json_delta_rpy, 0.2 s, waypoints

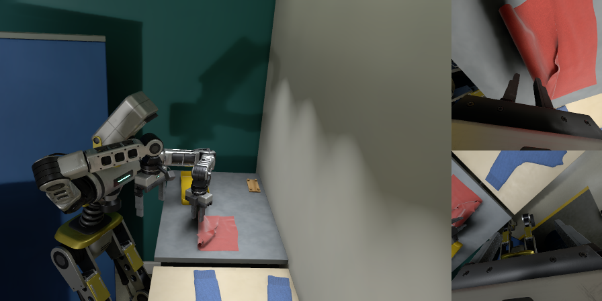R 363 -176 301, 0 0 -100, 0 -100 0, 110. L 365 163 71, 0 0 -100, 98 -17 0, 30. Base. Camera 982 -1072 930, -36 86 -37, 91 41 8

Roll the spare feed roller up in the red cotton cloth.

{"right": {"position": {"x": 0.1, "y": -0.5, "z": 0.2}}, "left": {"position": {"x": -1.3, "y": -1.2, "z": -4.1}, "rotation": {"roll": -0.1, "pitch": 0.2, "yaw": 0.0}}, "base": {"forward": -0.1, "left": 0.0, "turn_left": 0.0}}
